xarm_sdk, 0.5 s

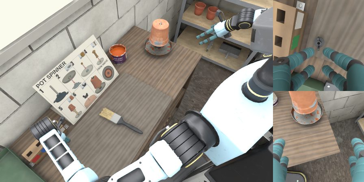R 440 -369 264, 61 6 -79, 9 -100 0, 112, tips 19 -66 132, 19 66 132, -19 66 131, -19 -66 131. L 431 566 116, 11 8 -99, -79 -60 -14, 14, tips 19 15 131, 19 -15 131, -19 -15 131, -19 15 131. Base. Camera 36 410 935, 43 -31 -85, -59 -81 -1
right.set_servo_cartesian([439.8, -368.8, 263.6, -179.8, -38.0, 4.9])
right.set_gripper_position(850)
right.move_thumb(18.7, -66.4, 131.6)
right.move_index(18.6, 65.8, 131.6)
right.move_middle(-18.6, 66.2, 131.2)
right.move_ring(-18.6, -66.3, 131.3)
left.set_servo_cartesian([431.3, 565.9, 116.2, -172.2, -0.2, -52.9])
left.set_gripper_position(104)
left.move_thumb(18.6, 15.0, 131.1)
left.move_index(18.6, -14.8, 130.9)
left.move_middle(-18.6, -14.8, 130.9)
left.move_ring(-18.6, 14.8, 130.9)
base.move(0.0, 0.0, 0.0)

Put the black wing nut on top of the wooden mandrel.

right.set_servo_cartesian([439.8, -368.5, 263.6, -179.8, -38.0, 4.9])
right.set_gripper_position(846)
right.move_thumb(18.7, -66.1, 131.4)
right.move_index(18.6, 65.6, 131.5)
right.move_middle(-18.6, 65.3, 131.6)
right.move_ring(-18.6, -65.4, 131.7)
left.set_servo_cartesian([436.2, 563.8, 85.8, -171.1, 0.1, -54.5])
left.set_gripper_position(108)
left.move_thumb(18.6, 15.2, 131.1)
left.move_index(18.6, -15.2, 131.0)
left.move_middle(-18.6, -15.2, 131.0)
left.move_ring(-18.6, 15.2, 131.0)
base.move(-0.1, 0.2, 0.0)
